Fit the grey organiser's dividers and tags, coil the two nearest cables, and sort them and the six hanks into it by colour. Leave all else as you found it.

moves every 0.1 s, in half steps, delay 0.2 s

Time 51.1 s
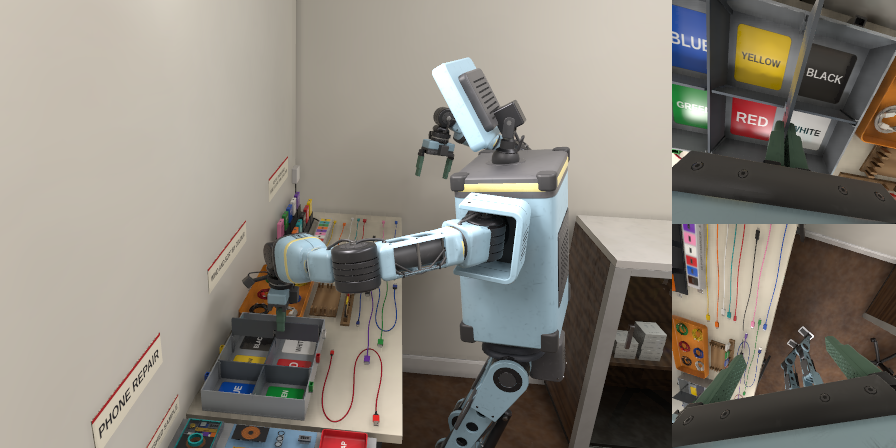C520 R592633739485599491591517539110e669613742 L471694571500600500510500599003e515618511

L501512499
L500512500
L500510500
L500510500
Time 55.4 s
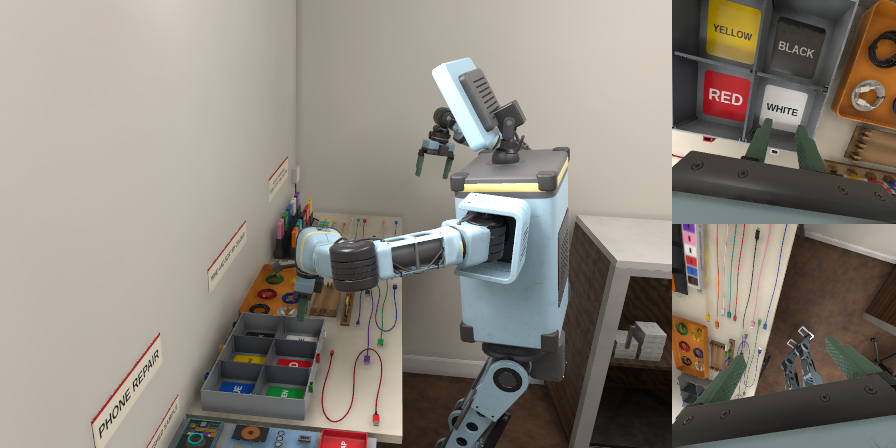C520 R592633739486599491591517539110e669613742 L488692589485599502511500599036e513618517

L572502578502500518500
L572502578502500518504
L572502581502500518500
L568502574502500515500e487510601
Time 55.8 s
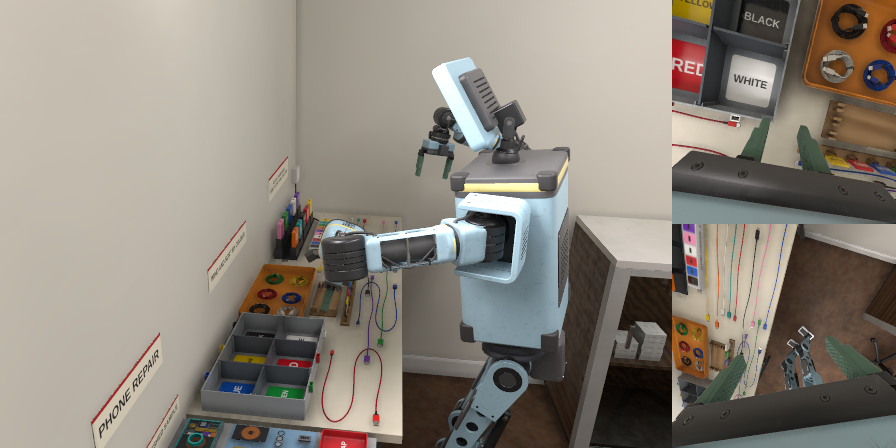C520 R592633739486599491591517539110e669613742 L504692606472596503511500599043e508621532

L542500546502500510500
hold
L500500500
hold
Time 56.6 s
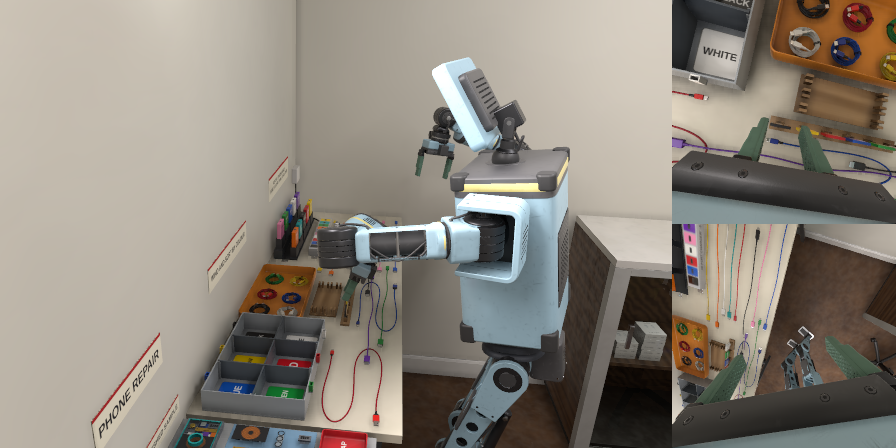C520 R593633739485599491591517539110e669613742 L515693618463593505511499599043e506623546

L498534496499500499500
L499532499
L501530501
L501528499
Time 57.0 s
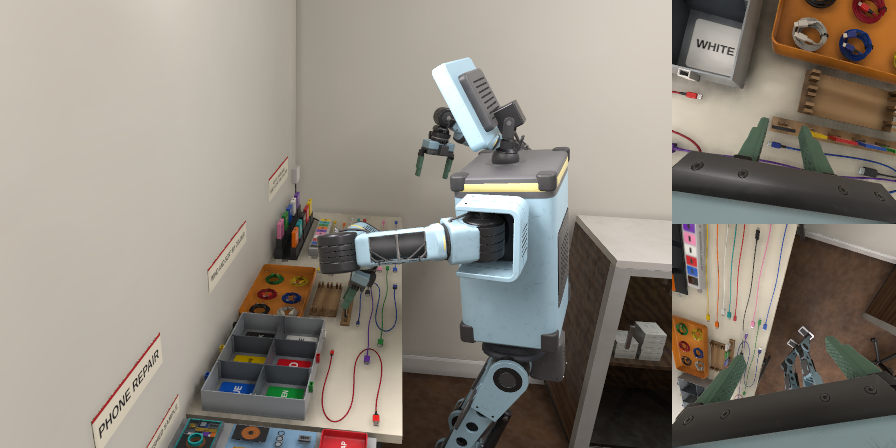C520 R592633739486599491591517539110e669613742 L514701617463593504511500599043e507627547

L500526500
L500516500
L500506500
L500500500
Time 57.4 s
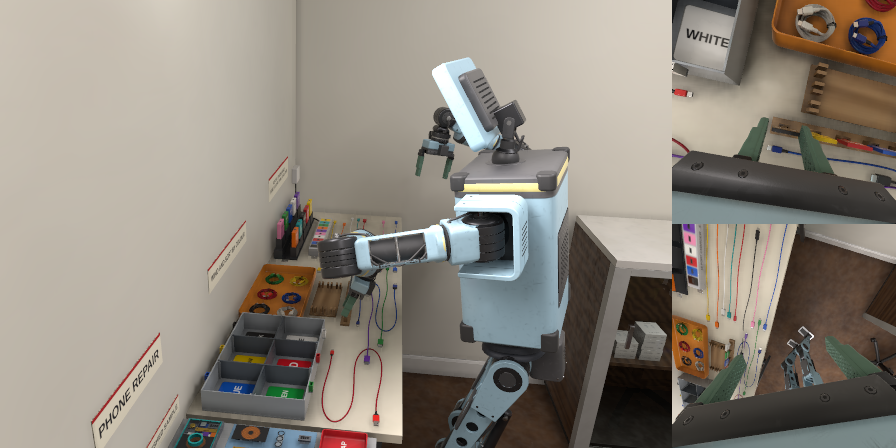C520 R593633739485599491591517539110e669613742 L515707617464593504511500599043e507630547

L500500500500500500478
hold
hold
hold
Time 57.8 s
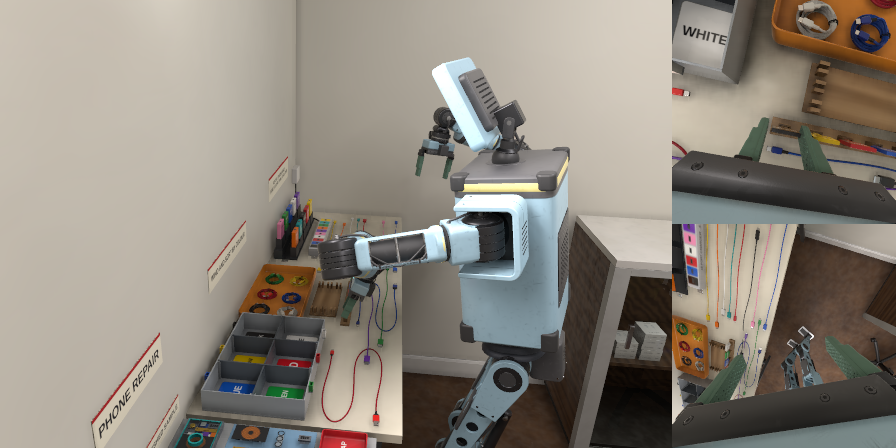C520 R593633739485599491591517539110e669613742 L515707617464593504511500599035e507630547

L501500501500500500490
L501500501500500500490
L499500501500500500490
hold
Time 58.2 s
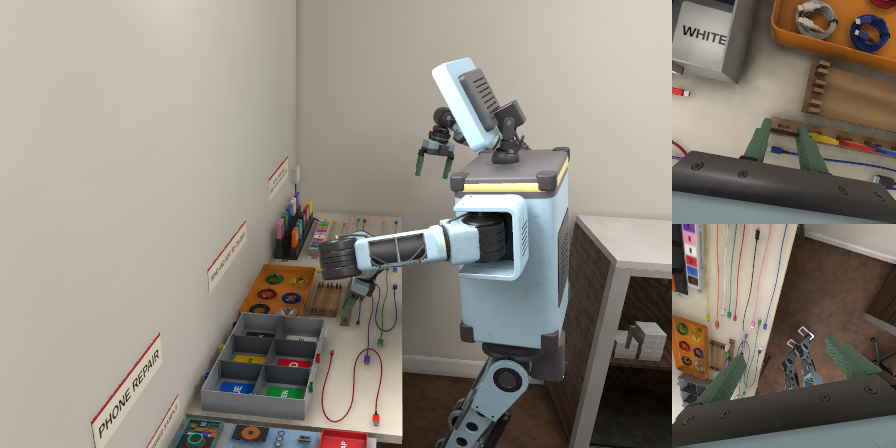C520 R593633739486599491591517539110e669613742 L515707617464593504511500599035e507630547

hold
L500500500
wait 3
L500484500
L500464500
L500442500
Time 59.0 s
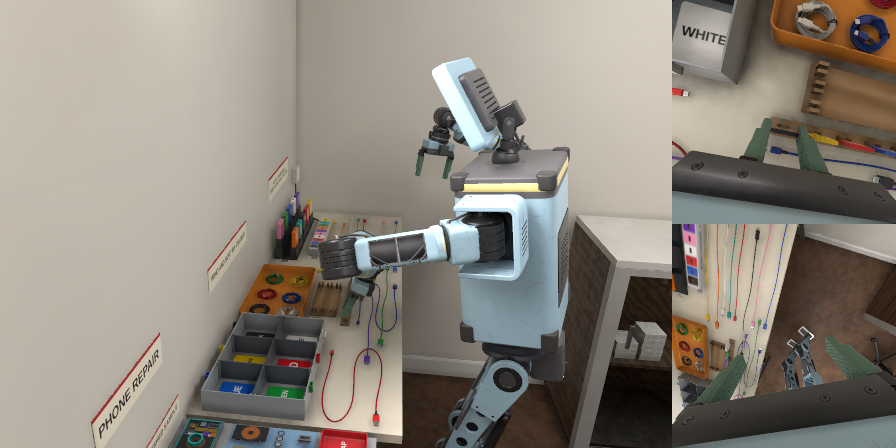C520 R593633739486599491591517539110e669613742 L515707617464593504511500599035e507630547

L497428497
L485422492
L468426487499498499500
L441450479
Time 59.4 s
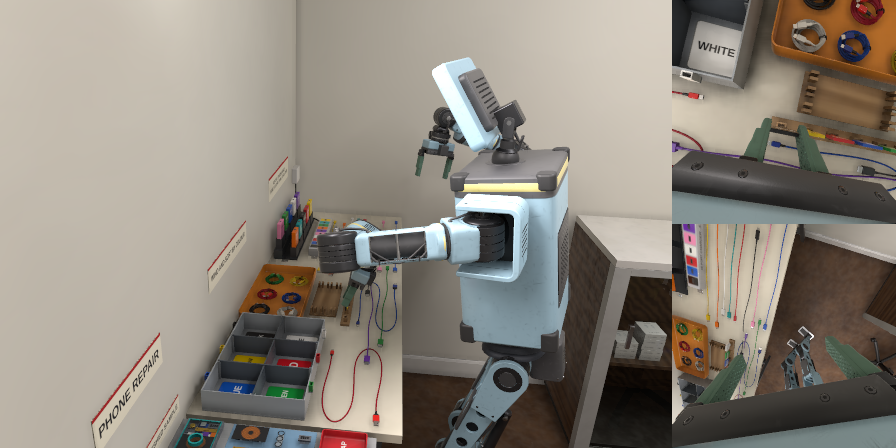C520 R593633739485599491591517539110e669613742 L514693617463593504511500599035e506622544

L418474469
L406492464
L403498464
L403500464
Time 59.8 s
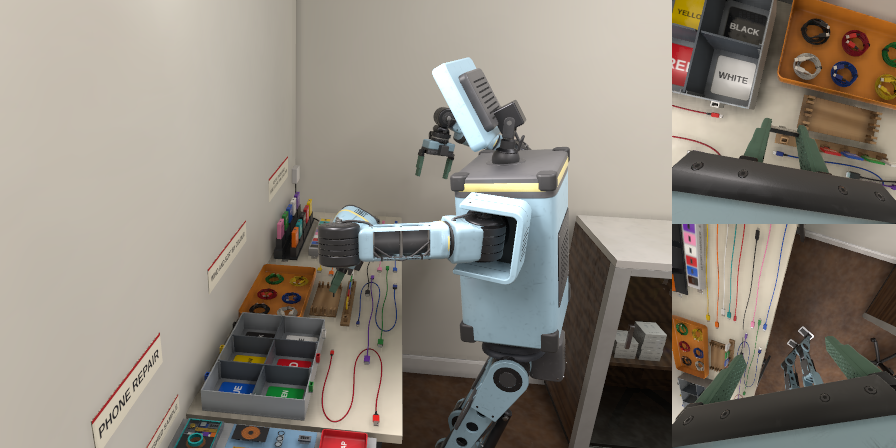C520 R593633739485599491591517539110e669613742 L500684612464593503510500599035e507617534

L403500464e507492468
L403500464e507492477
L403500464e505496483
L405500465
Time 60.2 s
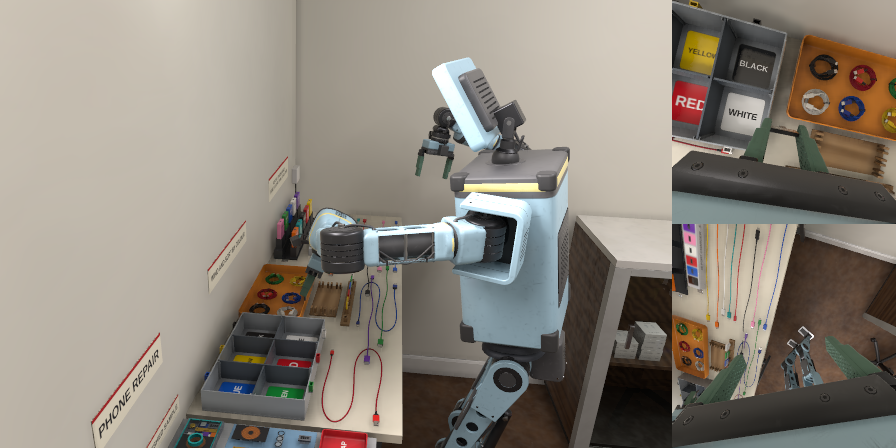C520 R593633739486599491591517539110e669613742 L479684604464593503510500599035e509616527

L405504462500500500500
L403498464
L405500465
L411506468500500500500
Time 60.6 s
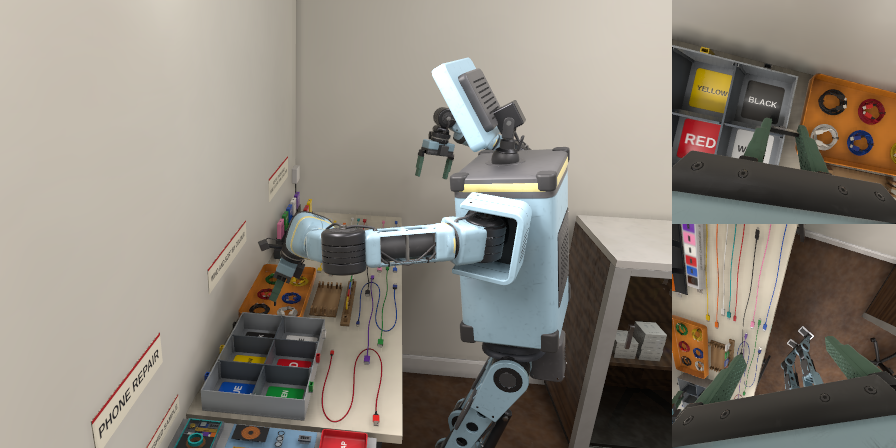C520 R592633739485599491591517539110e669613742 L458684597464593504510500599035e509616526

L419514470
L441532479
L464544486
L484532494
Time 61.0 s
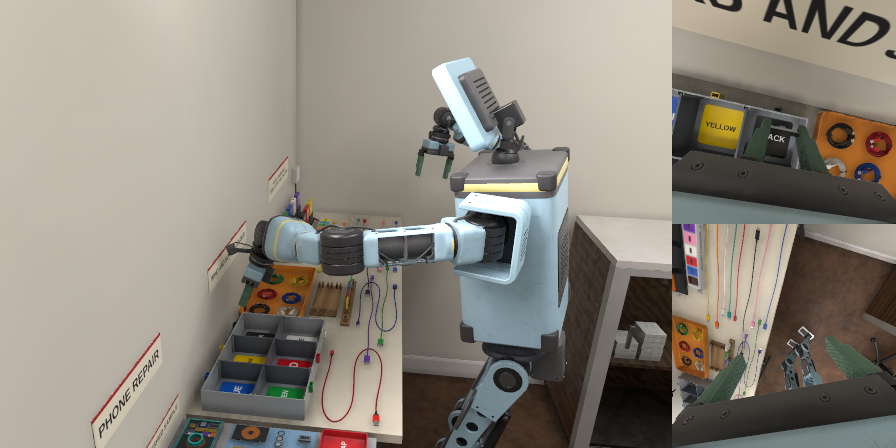C520 R592633739485599491591517539110e669613742 L439687590465593504510500600035e508619531

hold
hold
hold
hold
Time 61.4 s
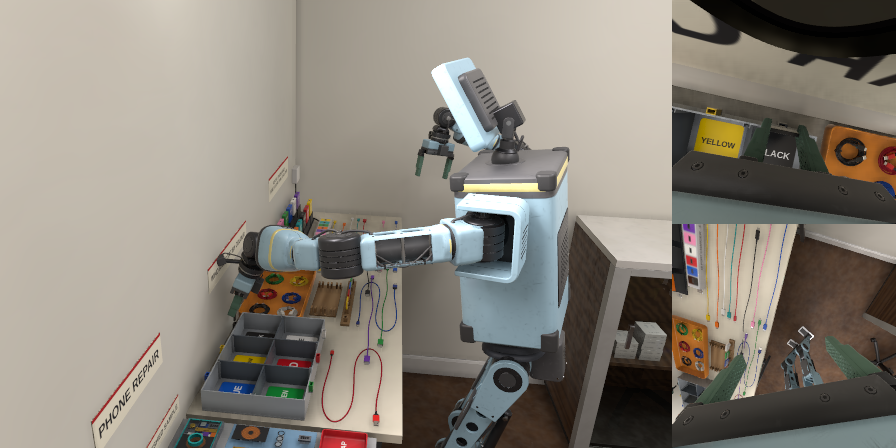C520 R592633739485599491591517539110e669613742 L436692589464593504510500599035e508621533

L500504500
L500508503
L500510503
L500508503
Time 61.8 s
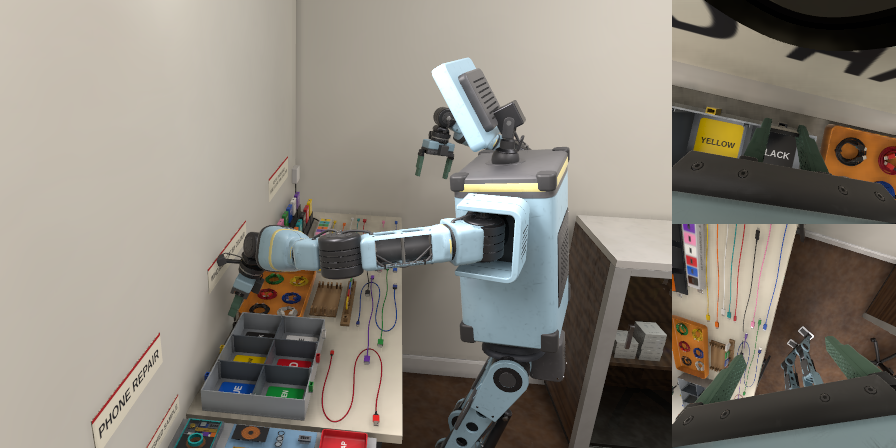C520 R592633739485599491591517539110e669613742 L436693589464593504510500599035e508622533

L499508501
L500510500
L500512500
L500512500
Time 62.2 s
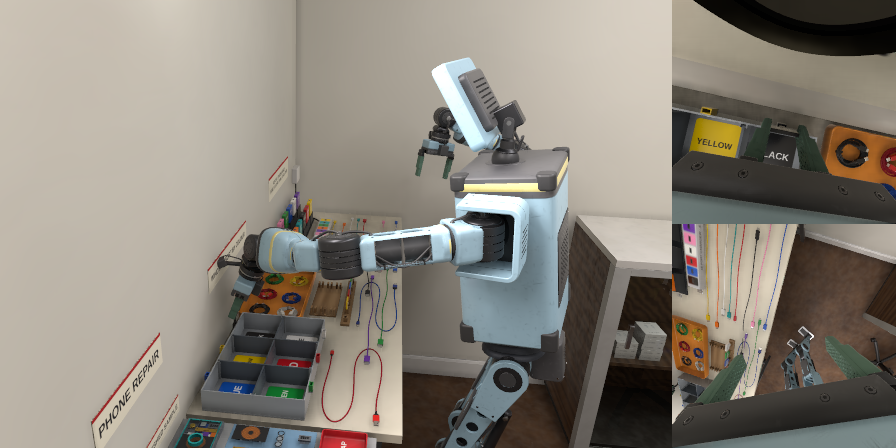C520 R593633739486599491591517539110e669613742 L436695589464593504510500599035e508623534

L500510500
L500510500
L500510500
L500512500
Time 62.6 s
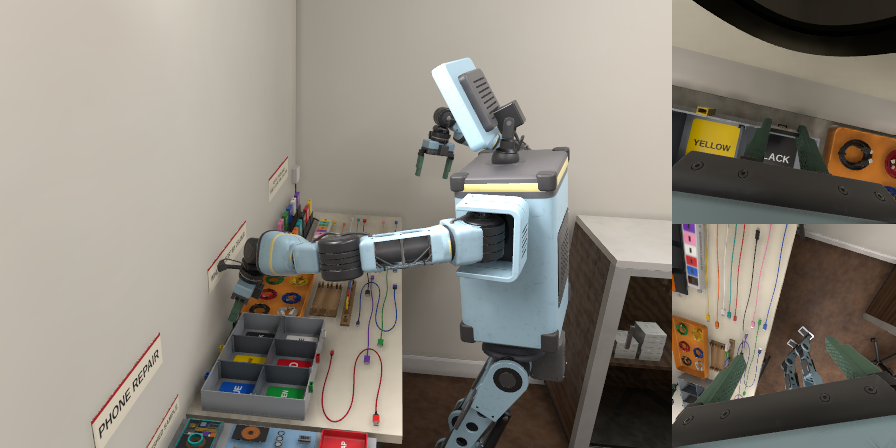C520 R593633739485599491591517539110e669613742 L436697589464593504510500599035e508624534

L500510500
L500510500
L501510501
L501512501
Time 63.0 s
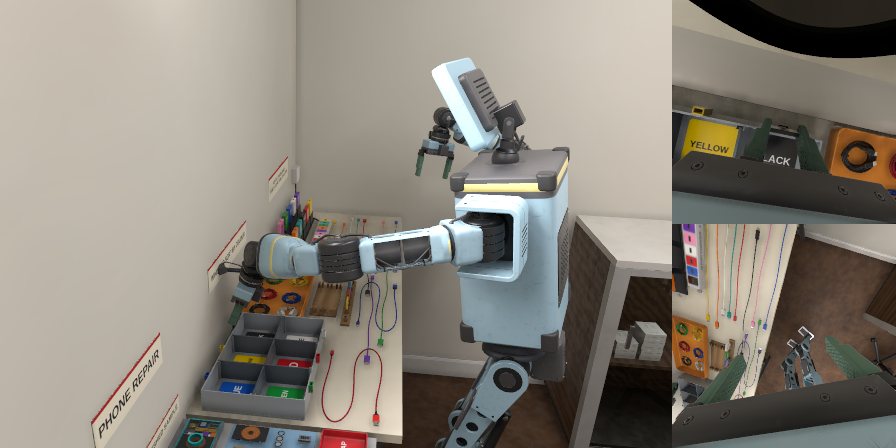C520 R593633739485599491591517539110e669613742 L436699589464593504510500599035e508625535

hold
L500500500
hold
hold
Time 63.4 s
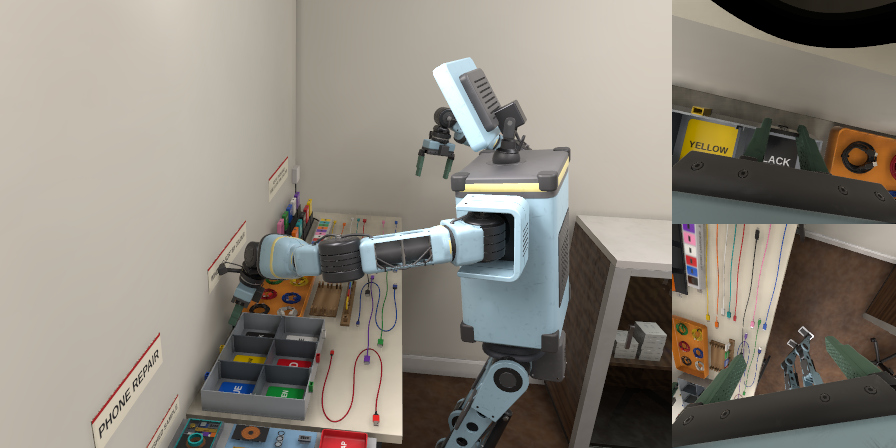C520 R593633739486599491591517539110e669613742 L436699589464593504510500600035e508625535

hold
hold
hold
L500500500500500500516
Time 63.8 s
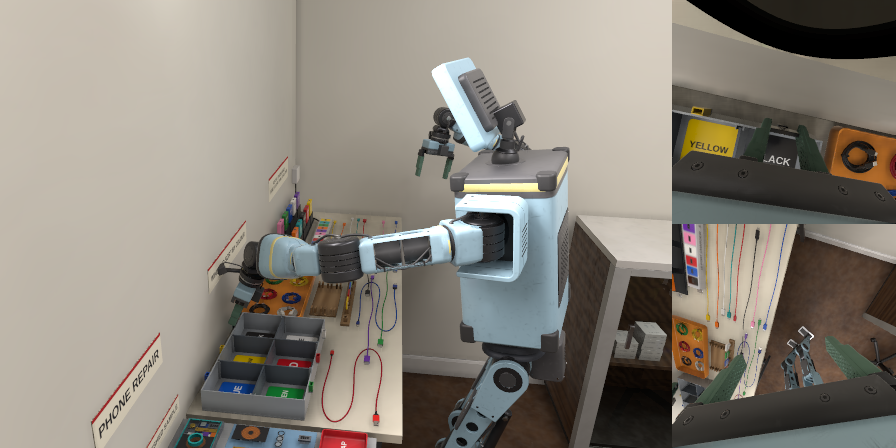C520 R593633739485599491591517539110e669613742 L436699589464593504510500599035e508625535

hold
hold
hold
R500500500
hold
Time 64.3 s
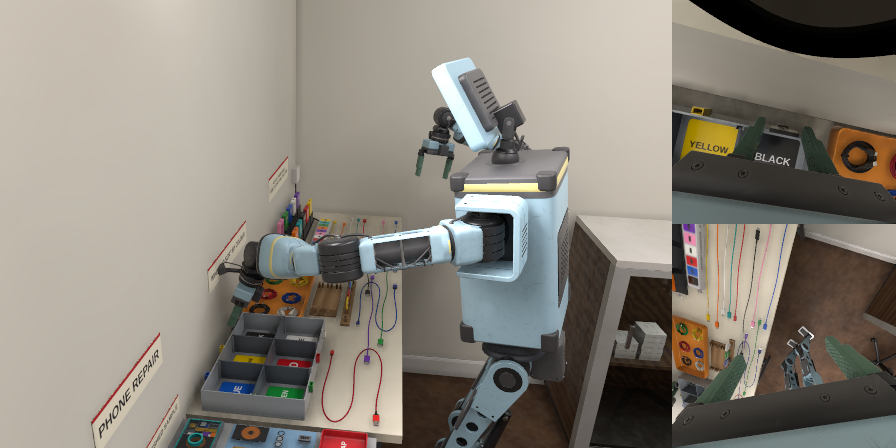C520 R593633739485599491591517539110e669613742 L436699589464593504510500599051e508625535

hold
hold
L507468501
L519436503
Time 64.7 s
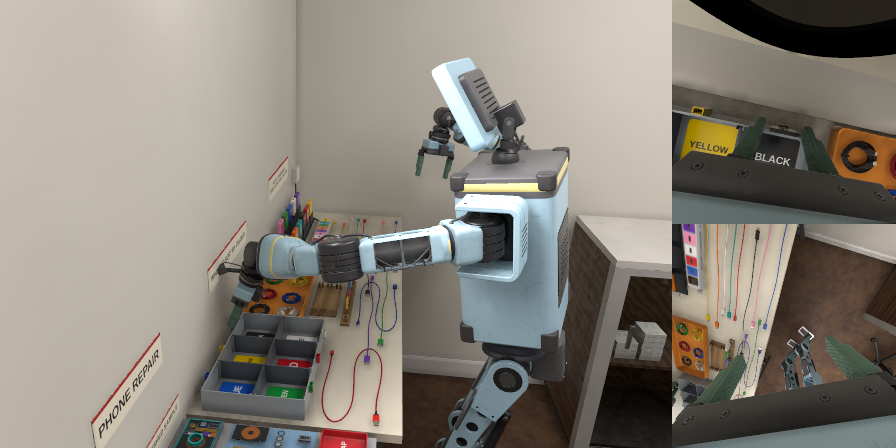C520 R593633739485599491591517539110e669613742 L436699589464593504510500599051e508625535

L542438516501500501500
L568468532500500500497
L583492542
L589500548
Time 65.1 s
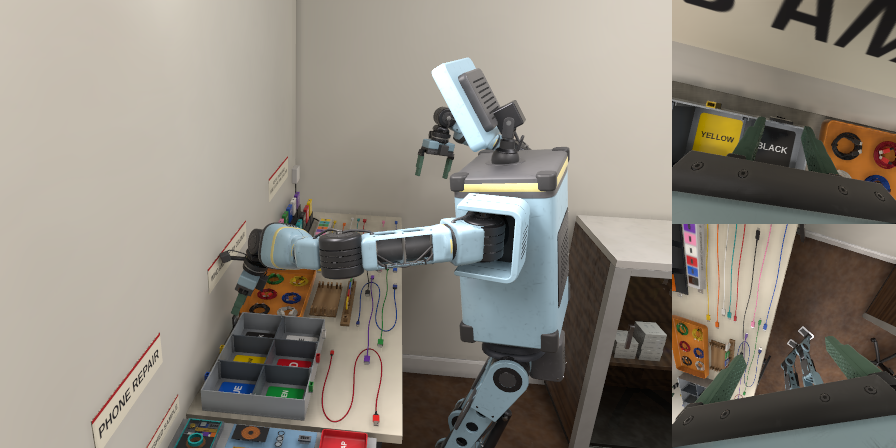C520 R593632739485599491591517539110e669613742 L443689592464593504510499599050e508619529

L592508548
L592508550
L592508550500500500500
L592508550500500500497
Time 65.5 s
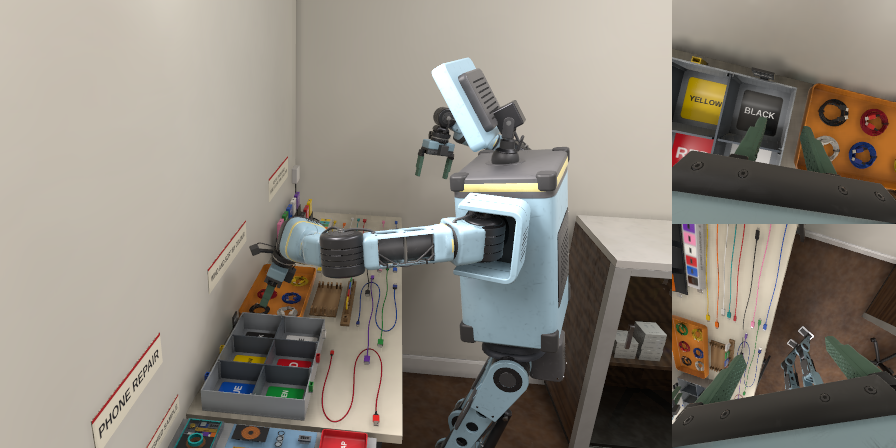C520 R593633739486599491591517539110e669613742 L462689601464593504510500599048e508619530

L590508549e495500533
L590508549
L590506549
L593510549500500500500
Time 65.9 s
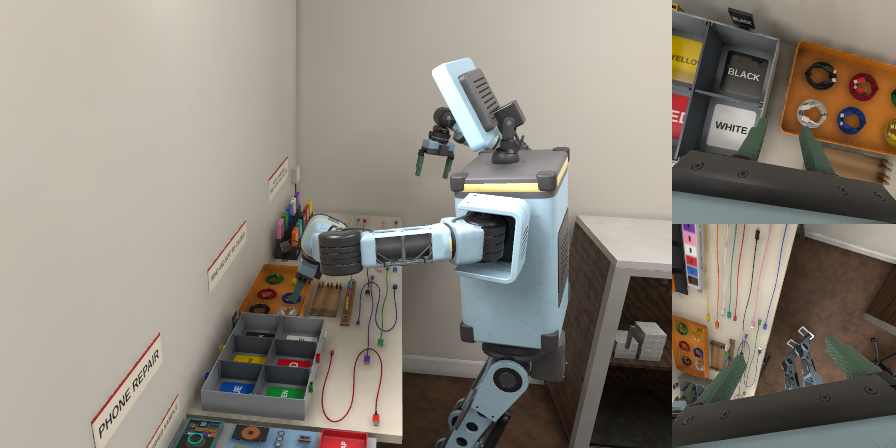C520 R593632739485599491591517539110e669613742 L482690612463593504510500600045e507620537

L592508550
L592508550
L590508549500502500497
L583506545
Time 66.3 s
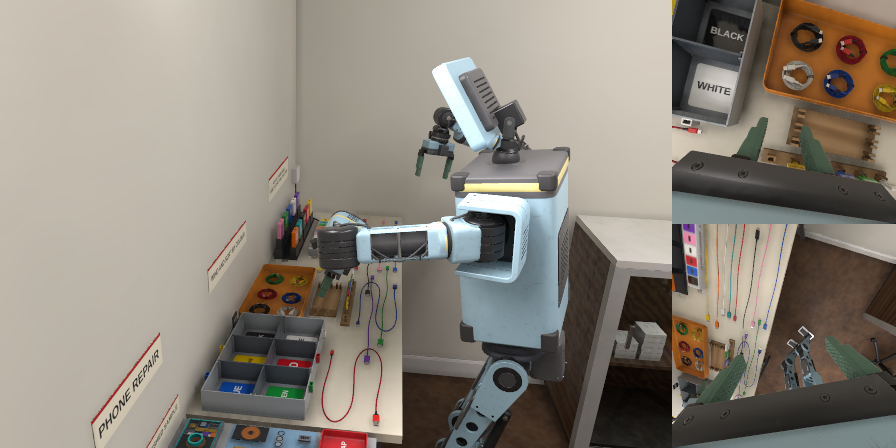C520 R592633739486599491591517539110e669613742 L502692622463593504510500600045e506623549

L552504528
L519502509
hold
hold
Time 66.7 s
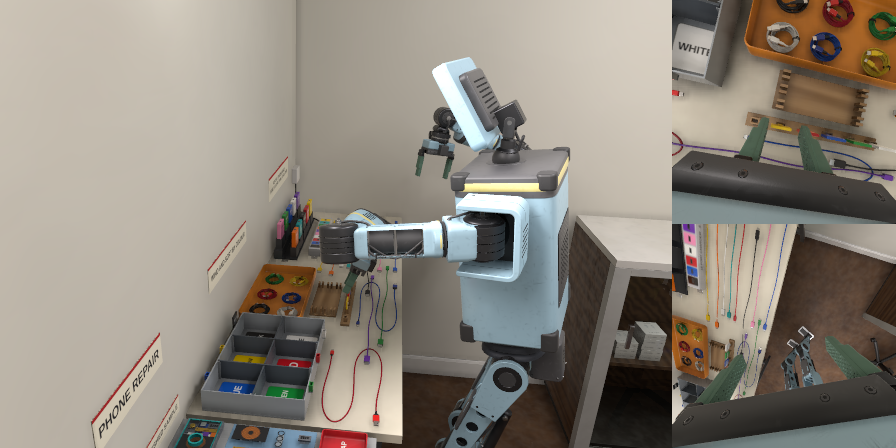C520 R593633739485599491591517539110e669613742 L516693630463593504511500599042e507625558

hold
hold
L499520499
L497542497
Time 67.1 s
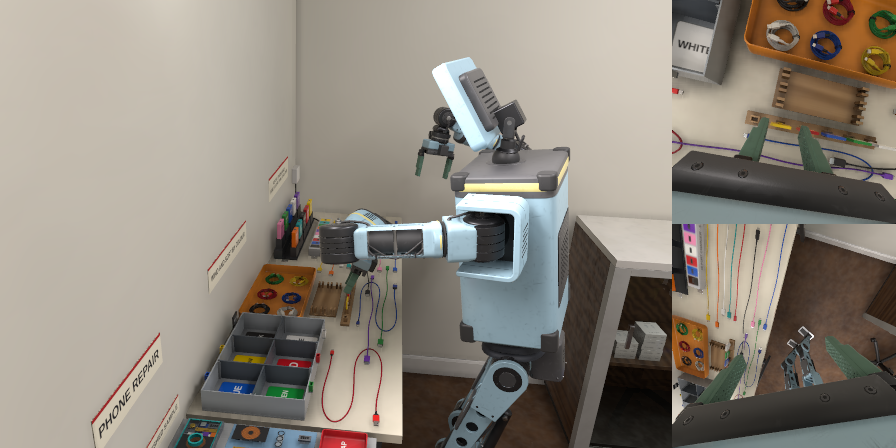C520 R593633739485599491591517539110e669613742 L516693630463593504511500599042e507625558

L499548499
L500540500
L500538500
L501536499
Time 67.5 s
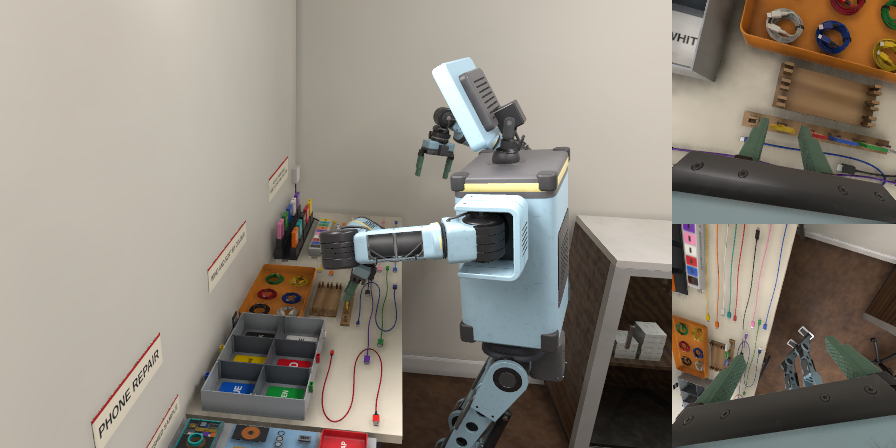C520 R592633739486599491591517539110e669613742 L516702630463593504511500599042e508630559

L500522500
hold
hold
L500498500500500500480
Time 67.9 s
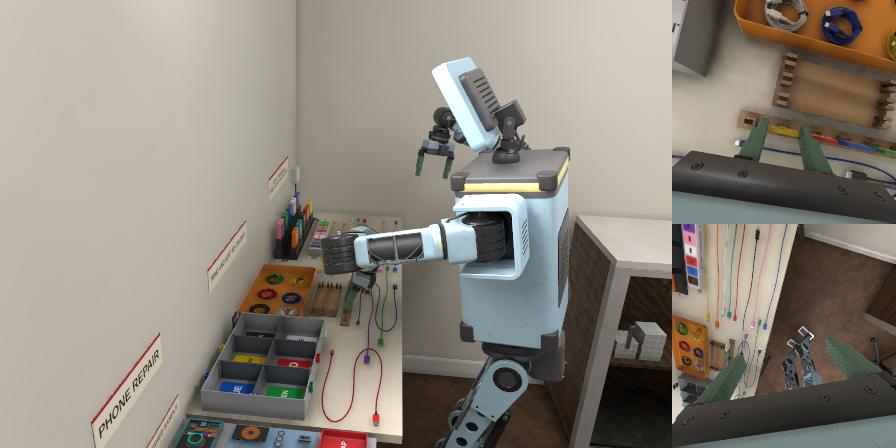C520 R593633739485599491591517539110e669613742 L516707630463593504511500599042e509633559

hold
hold
hold
L500500500500500500490
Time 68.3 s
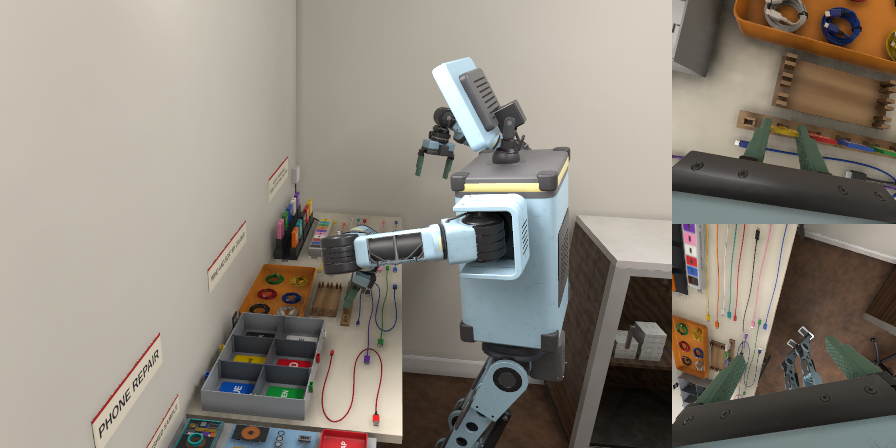C520 R593633739485599491591517539110e669613742 L516706630463593504511500599035e509632559

L500500500500500500490
L500500500500500500490
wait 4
L500484500
L500464500
L500442500
L499426499
L490420491
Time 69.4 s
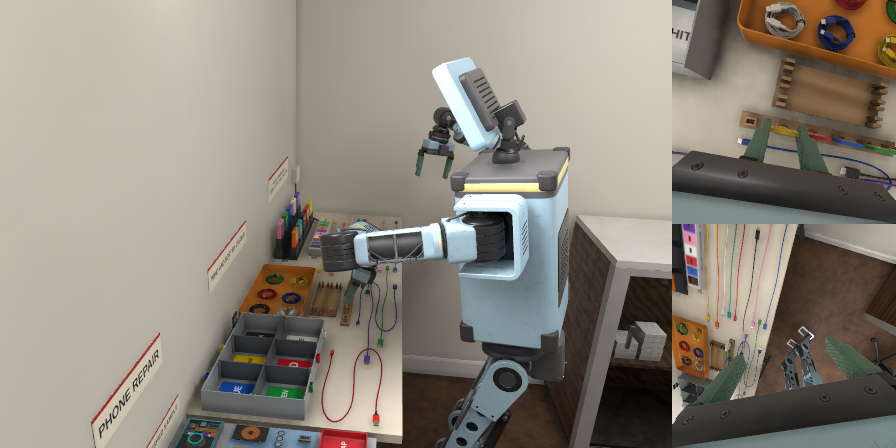C520 R592633739485599491591517539110e669613742 L516699630463593504511499599035e508629558

L475426477
L451450459
L432474441
L421492432e503482416
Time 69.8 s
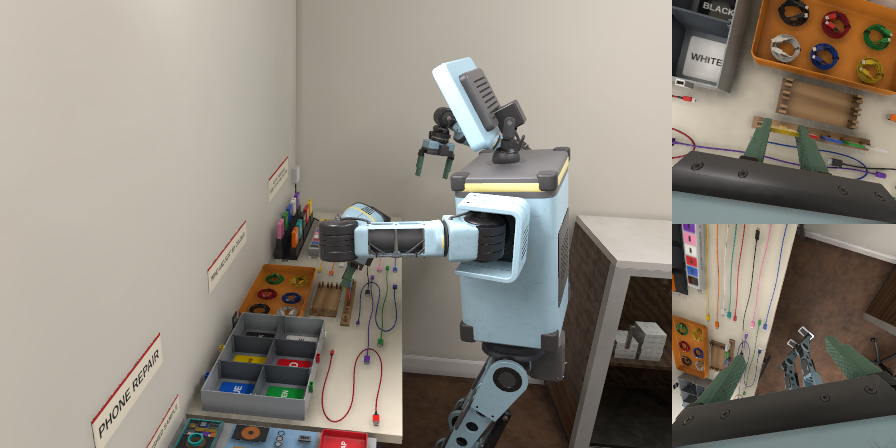C520 R593633739485598491591517539110e669613742 L510685625463593504511500599035e506620551

L418498429
L420500431
L419498432
L420500431
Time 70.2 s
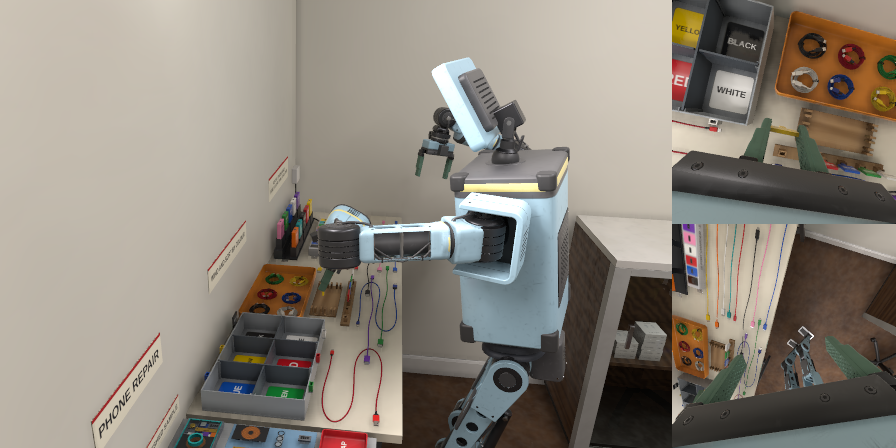C520 R592633739485599491591517539110e669613742 L493683610463593504511499599035e508617533

L420500431
L420500431
L420500431
L420500431
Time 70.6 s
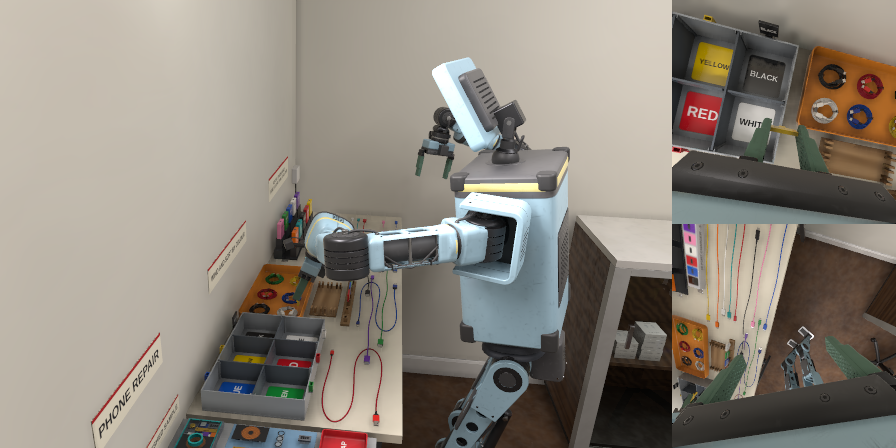C520 R593633739485599491591517539110e669613742 L475683596463593505511499599035e512617519

L420500431e513494471
L420500431
L420500431500498500500
L421500432
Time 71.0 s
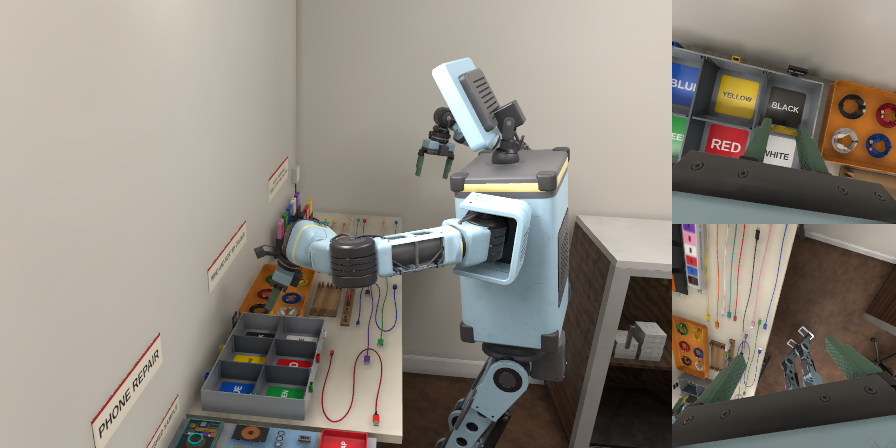C520 R593633739486599491591517539110e669613742 L458684581463593505511499599035e515616512

L421500432
L424506435
L432514441
L450532457
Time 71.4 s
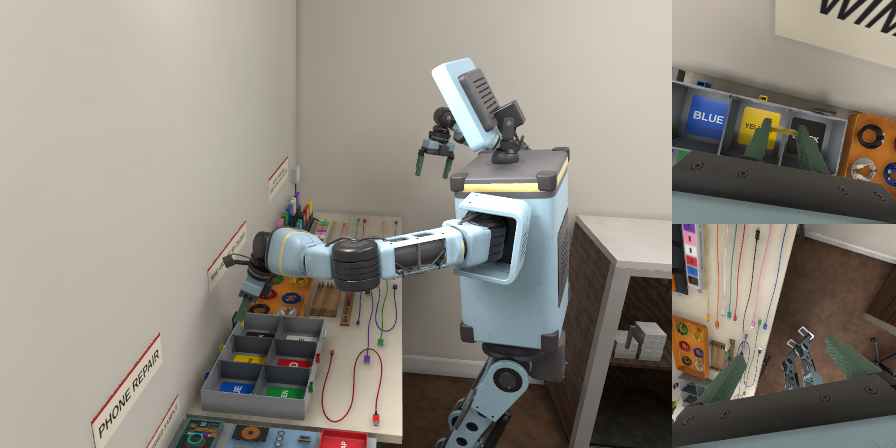C520 R593633739485599491591517539110e669613742 L441684566463593504510499599035e515617511

L467542473
L487532488
hold
hold
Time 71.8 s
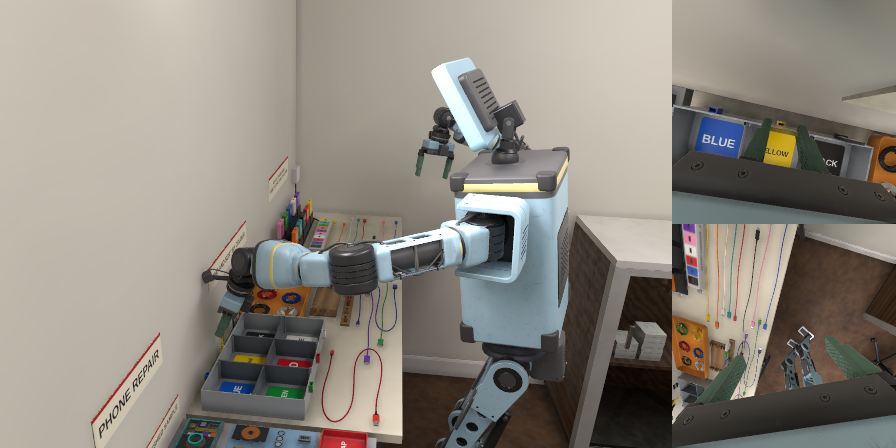C520 R592633739486599491591517539110e669613742 L433691559463593504510499599035e514621514

hold
hold
L499504501501502499500
L499506501
L500506503
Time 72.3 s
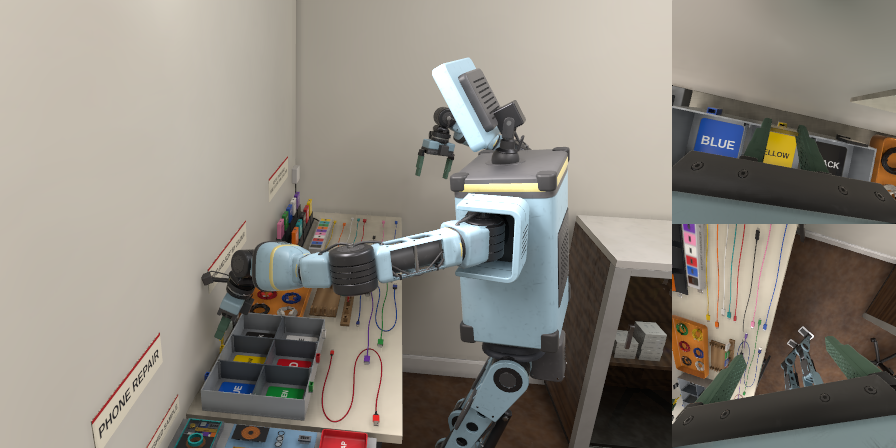C520 R593633739485599491591517539110e669613742 L433691559463593504510499599035e514621514

L500506503
L499508501
L500510500
L500512500
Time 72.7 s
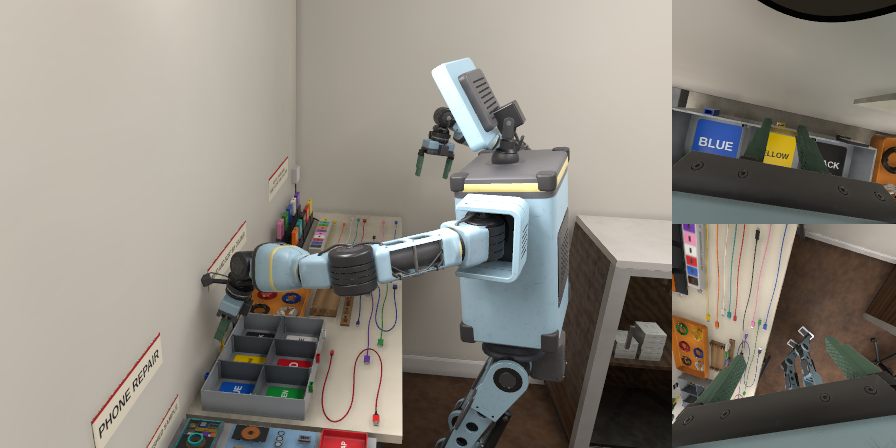C520 R593633739485599491591517539110e669613742 L433692560463593505511499599035e514622514

L500512500
L500510500
L500510500
L500510500
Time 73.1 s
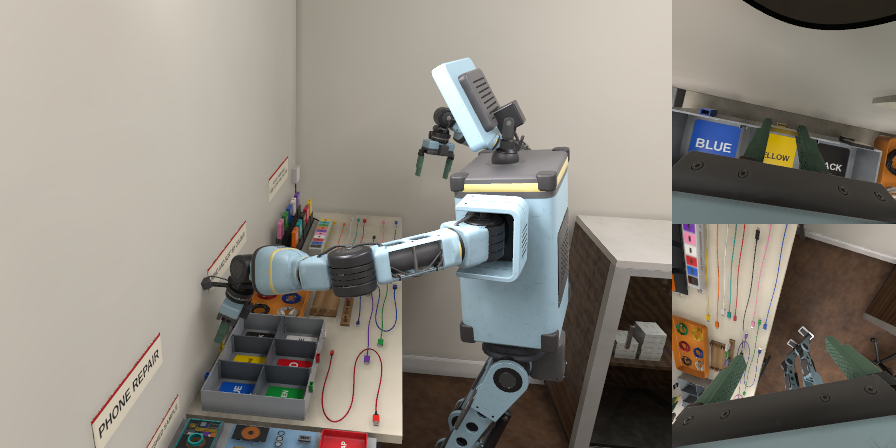C520 R593633739486599491591517539110e669613742 L433695560464593505511499599035e514623515

L501510501
L501510501
L500512500
L500512500
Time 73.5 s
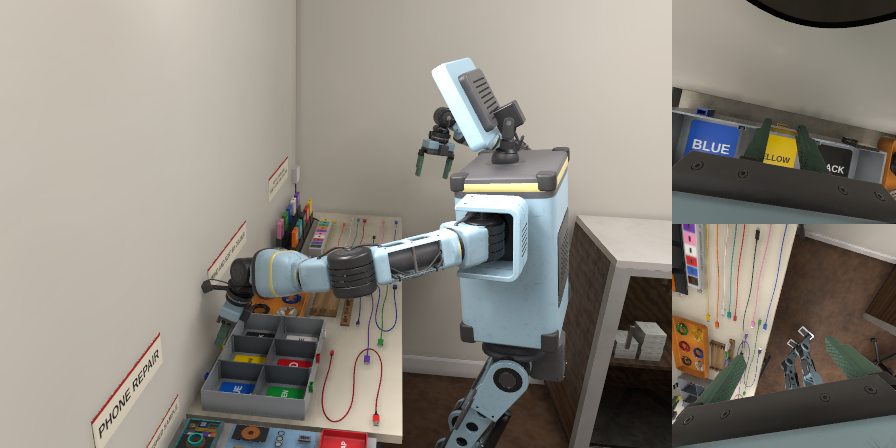C520 R593633739485599491591517539110e669613742 L433697560463593505511499599035e514624515

L500510500
hold
L500502500
hold
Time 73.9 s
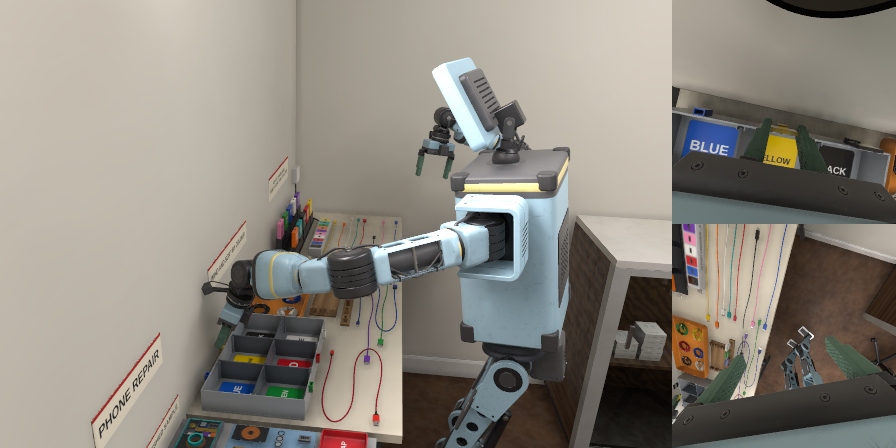C520 R593633739485599491591517539110e669613742 L433698560463593505511499599035e514624516

hold
hold
hold
hold
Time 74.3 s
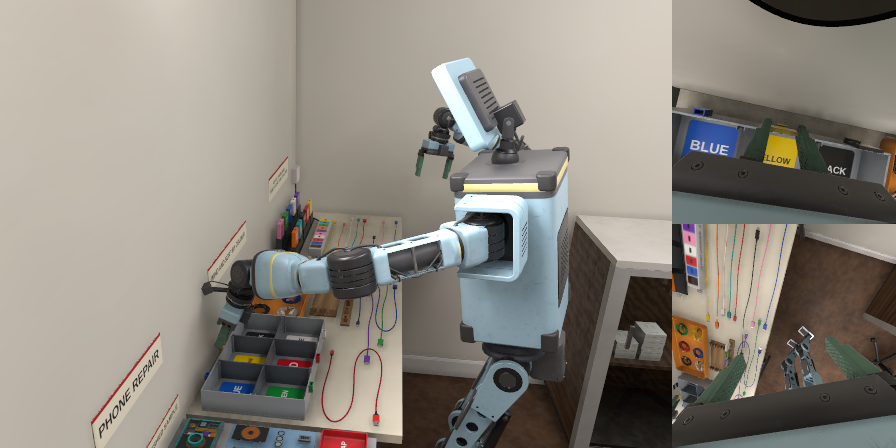C520 R593633739486599491591517539110e669613742 L433698560463593505511499599035e514624515

L500502500500502500516
hold
hold
hold
hold
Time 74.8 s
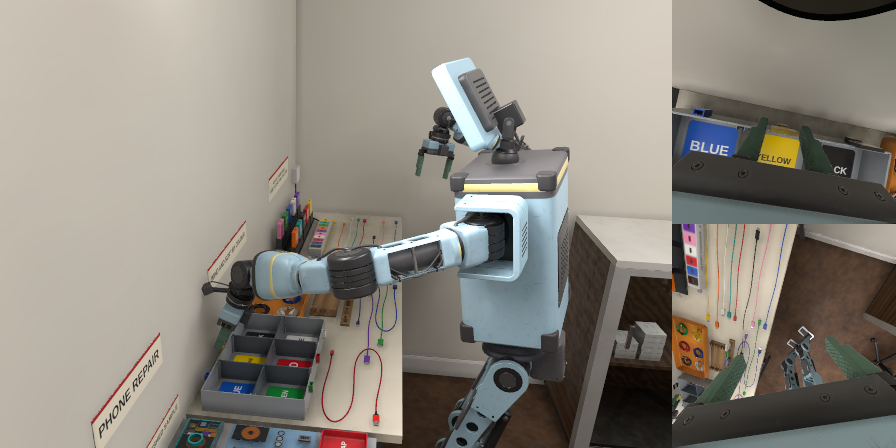C520 R593633739486599491591517539110e669613742 L433698560463593505512499599051e514624515

hold
R500500500
hold
hold
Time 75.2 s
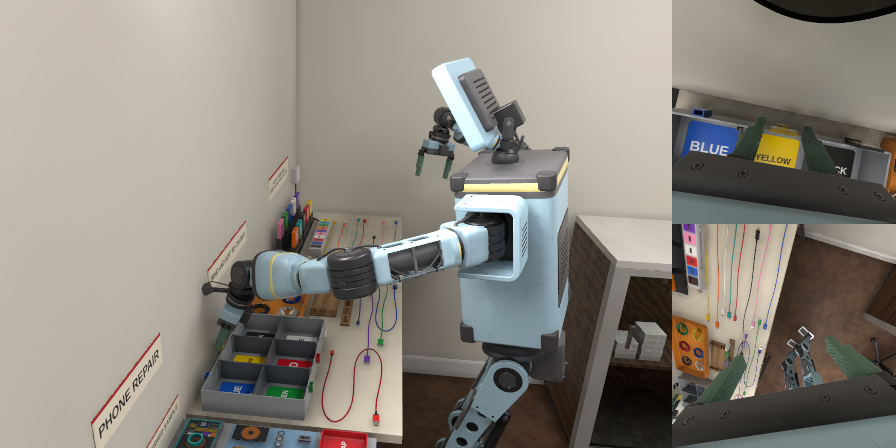C520 R593633739485599491591517539110e669613742 L433698560463593505512499599051e514624515

L504478501
L511442502
L529434518
L553458543
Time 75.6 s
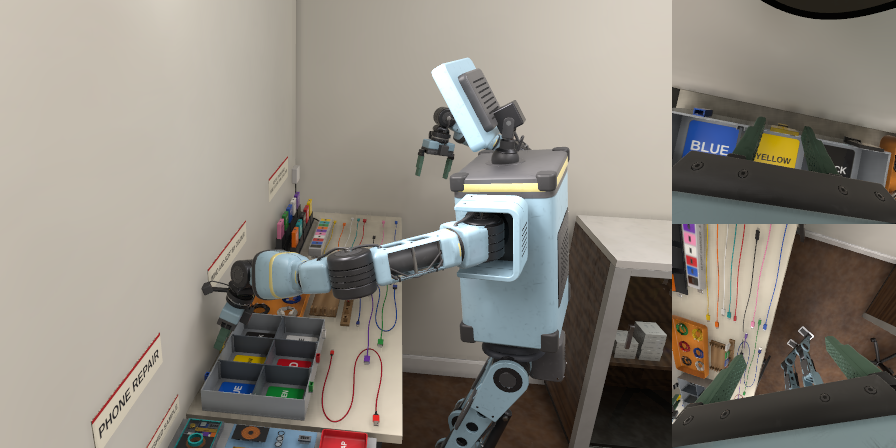C520 R592633739486599491591517539110e669613742 L433695560463593505512499599051e514622513

L570486566
L575500573499498499497
L576506577
L576506580
